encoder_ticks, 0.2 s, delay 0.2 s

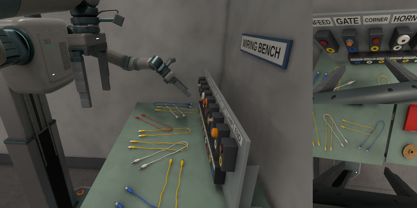R joints 111 63 -90 132 -70 97 -110, 427 -301 428, 0 0 -100, 0 -100 0, 128. L joints 42 52 -50 114 27 -71 61, 704 330 222, 73 2 -68, 9 -99 7, 128. Torso joints 859. Base. Camera 667 -794 607, -13 91 -38, 99 12 -3
3311,2759,1022,3546,1247,3152,801,128,2527,2641,1475,3350,2354,1245,2739,128,859,0,0,2048

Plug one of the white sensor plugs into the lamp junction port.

3310,2759,1021,3545,1246,3152,801,128,2489,2784,1427,3467,2291,1374,2829,128,859,0,0,2048
